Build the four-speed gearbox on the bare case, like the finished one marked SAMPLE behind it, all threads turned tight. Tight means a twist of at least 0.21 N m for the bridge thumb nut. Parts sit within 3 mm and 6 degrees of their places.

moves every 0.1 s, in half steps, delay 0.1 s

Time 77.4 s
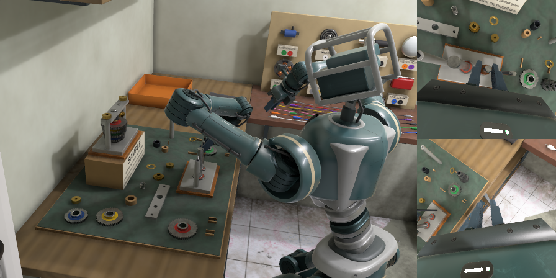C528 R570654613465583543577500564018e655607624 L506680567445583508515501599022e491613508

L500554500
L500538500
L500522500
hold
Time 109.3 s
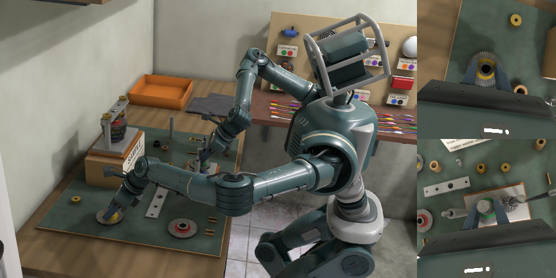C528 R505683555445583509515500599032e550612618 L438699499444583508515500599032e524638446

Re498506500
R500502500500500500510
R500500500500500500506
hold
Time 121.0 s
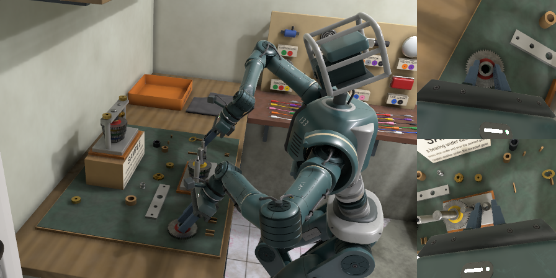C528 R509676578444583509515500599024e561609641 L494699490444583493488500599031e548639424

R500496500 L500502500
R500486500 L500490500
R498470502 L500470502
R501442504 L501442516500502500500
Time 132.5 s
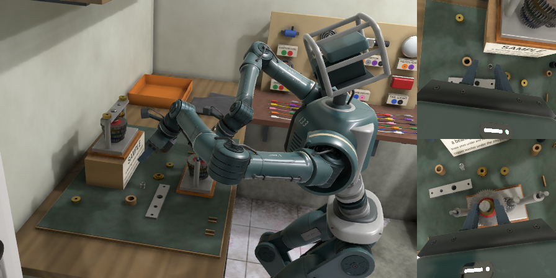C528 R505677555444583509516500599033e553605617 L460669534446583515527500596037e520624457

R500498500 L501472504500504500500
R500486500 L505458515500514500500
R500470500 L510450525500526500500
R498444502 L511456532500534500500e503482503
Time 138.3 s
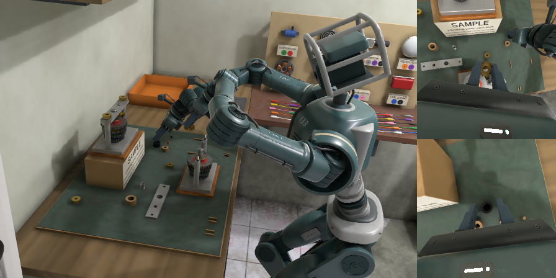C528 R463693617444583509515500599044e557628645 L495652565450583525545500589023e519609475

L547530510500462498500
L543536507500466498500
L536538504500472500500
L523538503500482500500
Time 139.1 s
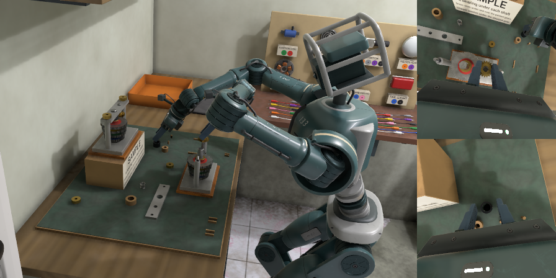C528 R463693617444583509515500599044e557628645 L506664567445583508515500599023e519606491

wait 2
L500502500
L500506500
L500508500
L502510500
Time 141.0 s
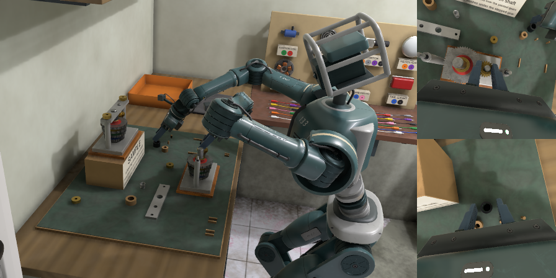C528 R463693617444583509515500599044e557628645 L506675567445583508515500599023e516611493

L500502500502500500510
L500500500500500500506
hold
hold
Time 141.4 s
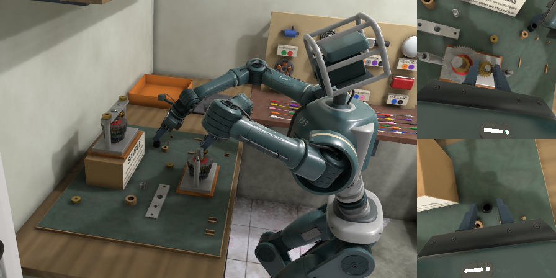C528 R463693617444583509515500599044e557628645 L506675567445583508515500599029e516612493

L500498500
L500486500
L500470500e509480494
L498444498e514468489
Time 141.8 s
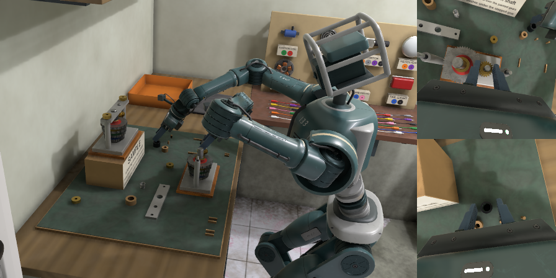C528 R463693617444583508515500599044e557628645 L506674567445583508515500599029e516611493

L493422495
L469418482
L446436469500498500507
L427482457
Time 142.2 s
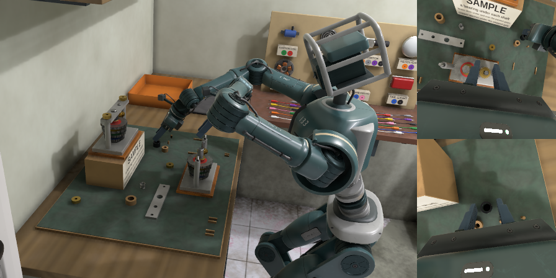C528 R463693617444583508515500599044e557628645 L502659565445583509515500599029e519605488

L420528452
L415558451
L418568453
L422568454
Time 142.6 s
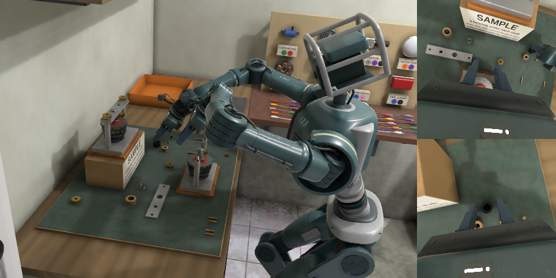C528 R463693617444583508515500599044e557628645 L486665555445583508515500599036e518611477

L422568454e494540464
L422568454e495538470
L425568455e496540474
L434570459e496540480
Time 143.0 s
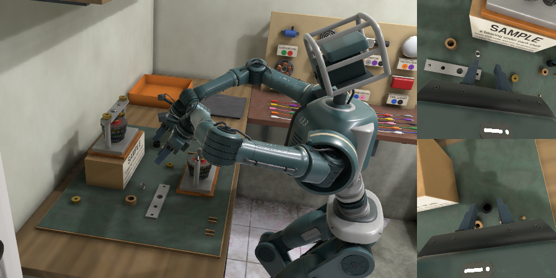C528 R463693617444583508515500599044e557628645 L469679546445583508514500599036e516620470

L446566469
L469552482
L490536494
L500518500
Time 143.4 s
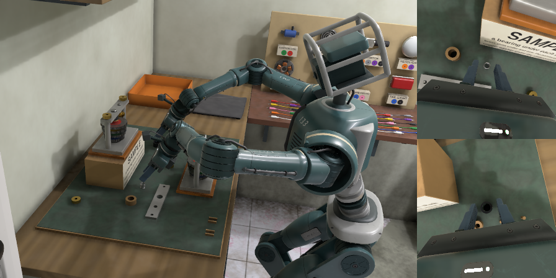C528 R463693617444583509515500599044e557628645 L460691540445583508514500599036e515627467

hold
hold
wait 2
L498508502500500500491
L497516503
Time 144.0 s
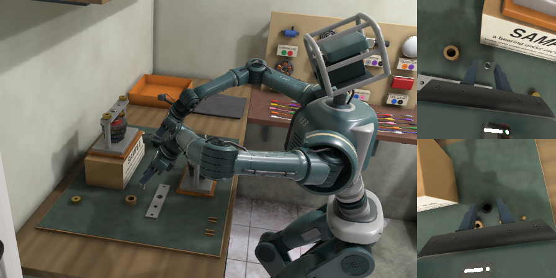C528 R463693617444583509515500599044e557628645 L460693540445583508514500599036e515628467

L493528506
L489532506
L491530506
L493520504
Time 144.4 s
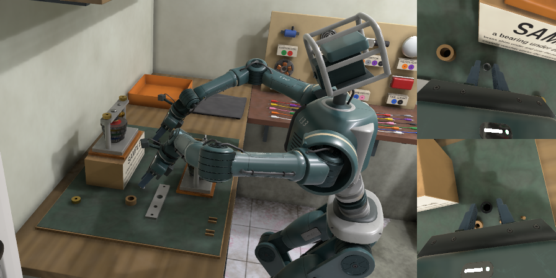C528 R463693617444583509515500599044e557628645 L458699541445583508514500599027e514631469

L497510503
hold
L500500500
L500500500500500500473
hold
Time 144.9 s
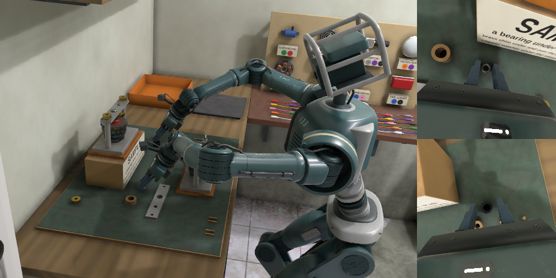C528 R463693617444583509515500599044e557628645 L458701542445583508514500599027e513633470

hold
hold
L500498500
L500486500
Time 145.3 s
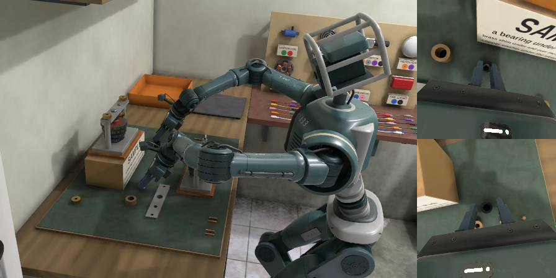C528 R463693617444583509515500599044e557628645 L458701542445583508514500599017e513633470

L502470500
L509442504e507464494
L519420510
L535410521
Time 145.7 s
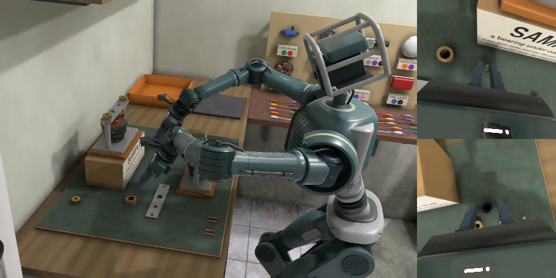C528 R463693617444583509515500599044e557628645 L458695542445583508514500599016e514629470

L554412533
L573426543
L585442549
L593454549e504460538
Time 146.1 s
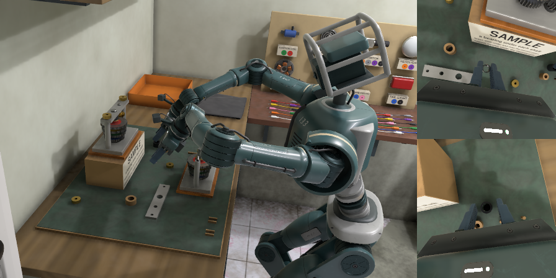C528 R463693617444583509515500599044e557628645 L469677548445583508515500599016e516620471

L597456550e507456541
L597458550
L597460548
L594466547
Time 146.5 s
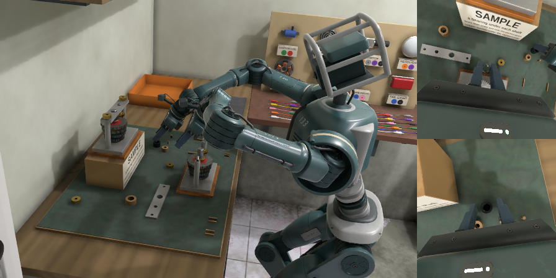C528 R463693617444583509515500599044e557628645 L486668557444583508514500599016e517612480

L585474543
L555496529
L523516511
L504520501
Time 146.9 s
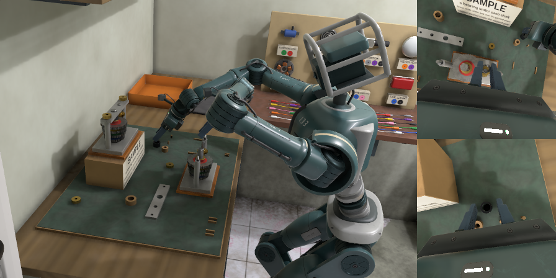C528 R463693617444583508515500599044e557628645 L506662567444583508514500599016e519606490

hold
hold
L500500500
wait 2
L500502500
L500506500
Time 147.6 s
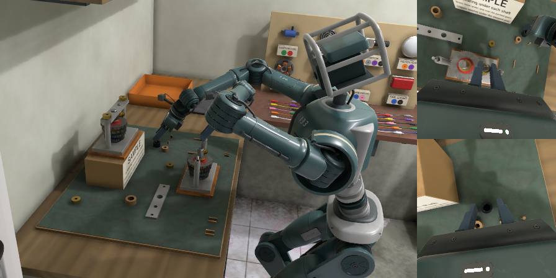C528 R463693617444583509515500599044e557628645 L507665567445583508514500599016e518607491

L498510500
L498510500
L500510500
L502510500
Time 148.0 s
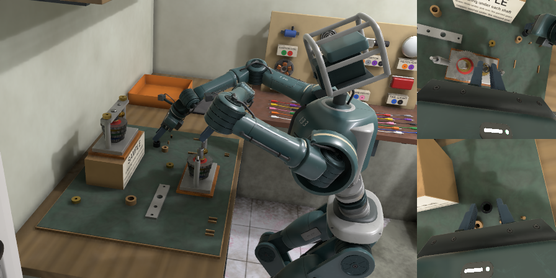C528 R463693617444583509515500599044e557628645 L506666567445583508514500599016e518608491

L500508500
hold
hold
hold
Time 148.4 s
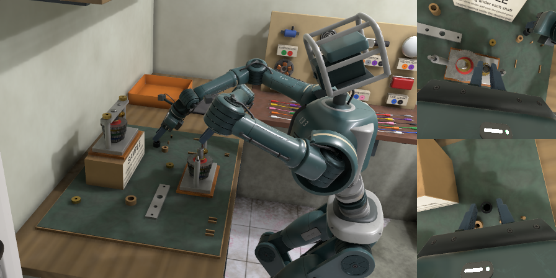C528 R463693617444583509515500599044e557628645 L506668567445583508514500599016e517609491

L500506502
L500514502
L500524500
L502526500e497506503
L502520500e498502502
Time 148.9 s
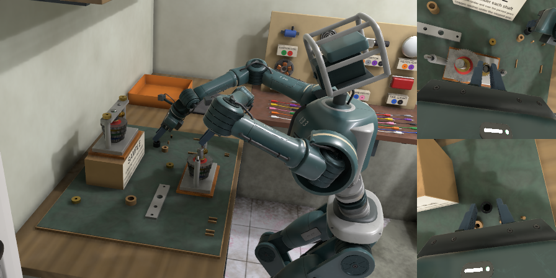C528 R463693617444583509515500599044e557628645 L506670567445583508514500599016e517610492

L500512500
hold
L500502500500500500510
L500500500500500500507
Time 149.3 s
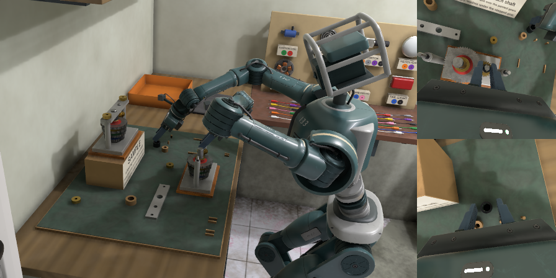C528 R463693617444583509515500599044e557628645 L506674567445583508514500599016e517611493

hold
hold
R500502500500500500495 L500498500
R500506500 L500486500
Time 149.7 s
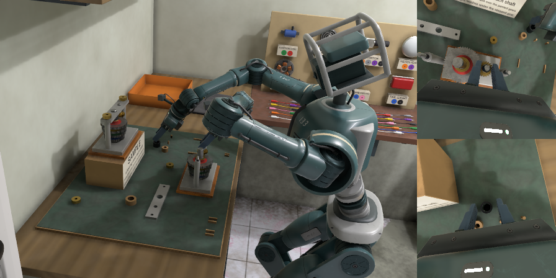C528 R463693617444583508515500599044e557628645 L506674567445583508514500599023e517611493

R500514498 L500470500
R497526497 L498444498500498500500
R497534495 L495424495500494498500
R497530497 L486422485501484494500
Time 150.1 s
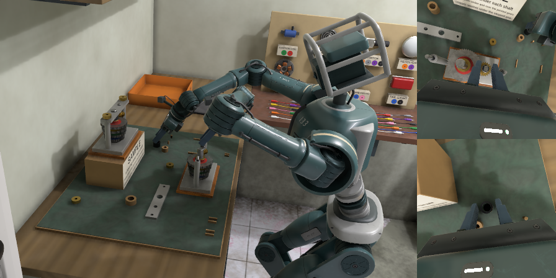C528 R462696616444583508515500599039e556630645 L506667567445583508514500599023e518608492

R498520498 L479434472500472490526
R500510498 L474464465499466488500
R500504498500500500461 L471490463501464485500
L471510463501464485500
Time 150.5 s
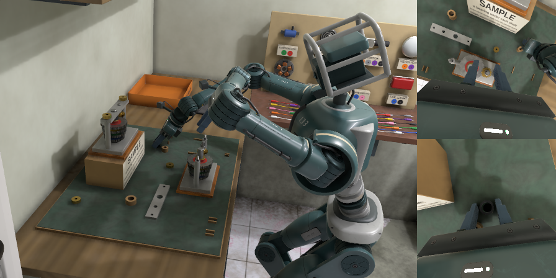C528 R462701616444583509515500599039e555632644 L503654562450586499497500600039e520604489

L473518461501464487500
R500500500 L473526463503464487500e495512487
L473532463503462487500
L473534463506462489500
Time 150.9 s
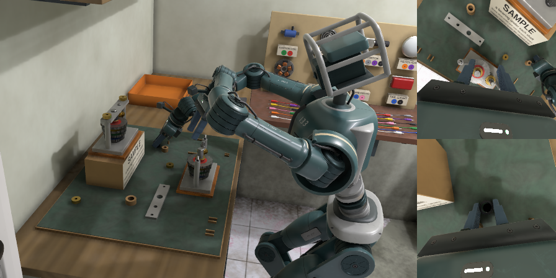C528 R462701616444583509515500599029e555632644 L497657554461591488471500596049e519606486

R500498500 L473536463506464489500
R500488500 L473536463508464488500
R502474498e502482500 L475536462508464488500
R508450490e504466499 L475536462508464490500
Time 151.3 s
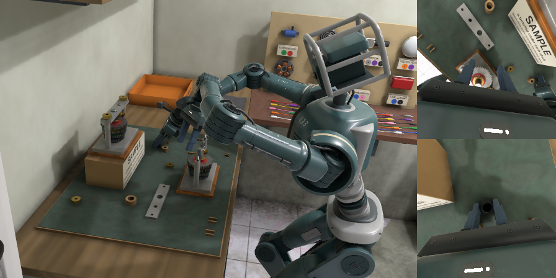C528 R462700616444583509515500599029e556632644 L491665547473595483447500585049e517611482

R515432476 L475534462508464490500
R529428455 L475534462510462490500
R545440435 L476534464510464492500
R555452422 L476536464510464492500
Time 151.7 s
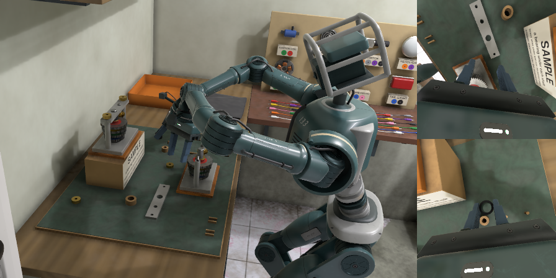C528 R465688611444583508515500599029e557624644 L486672539485598484426500568049e516616476

R557458416 L476536464511464494500
R557462416 L476536464513464493500
R557462416e497458470 L476534464513464495500
R557460416e497460466 L476536464513464495500
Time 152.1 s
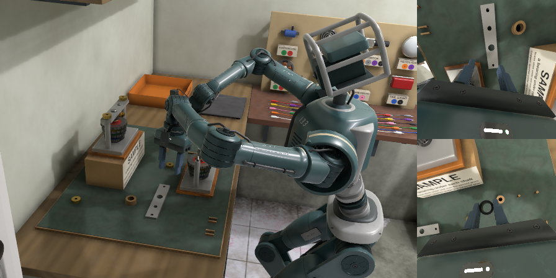C528 R477679594444583509515500599029e558616641 L481680532494599489411500546049e516622469

R559462415e498460462 L476536464511464495500
R560464417 L479544468511468495500
R560460417 L482546473510472498500
R558460418 L490544484506484501500
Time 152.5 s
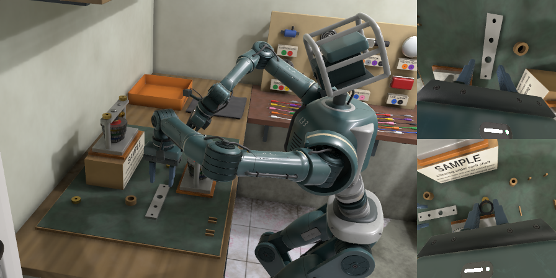C528 R489671576444583509515500599029e558607633 L476688524500600497402500522049e517627463

R558462420 L497534495502494502500
R555472424 L500518500
R547482436498500498500
R528500461e497488470
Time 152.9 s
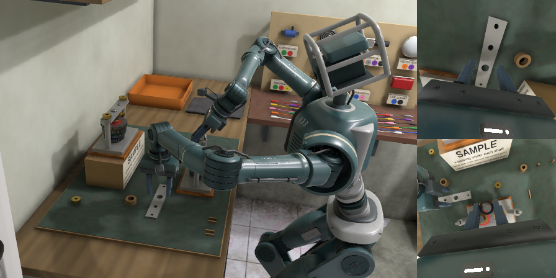C528 R501663560445583509515499599029e557601623 L475695522500600500401500514049e517631461

R511516485 L500500502
R502516498
R500508500
hold
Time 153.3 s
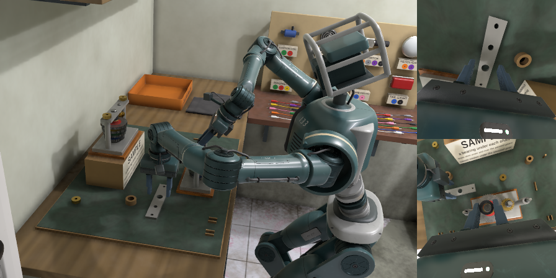C528 R505665555445583508515500599029e556600619 L475695522500600500401500515049e517631461

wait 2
R500502500
R500506500
R500508498
R498510498
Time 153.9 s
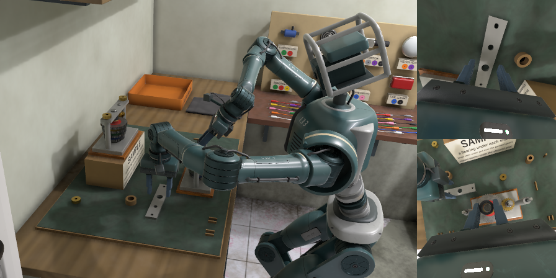C528 R505665554445583508515500599029e556600619 L475695522500600500401500515049e517631461

R498510500
R500510500
R502508500
hold
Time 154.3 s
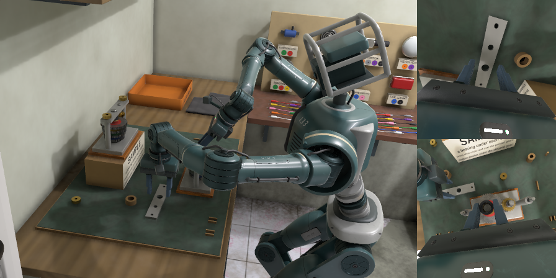C528 R505667554445583508515500599029e555601619 L475695522500600500401500515049e517631461

hold
hold
R500506500 L500506500500500500495
R500514500 L498514500
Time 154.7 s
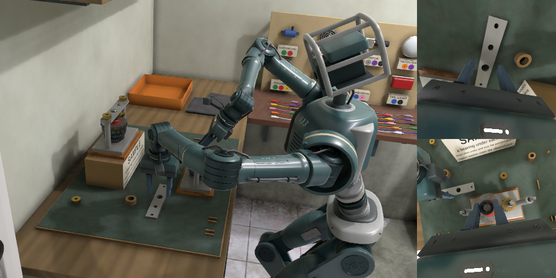C528 R505668554445583508515500599029e555601619 L475695522500600500401500515049e517631461

R500524500 L498526502
R500528500 L498532502
R500522500 L500528500
R500512500 L500520500
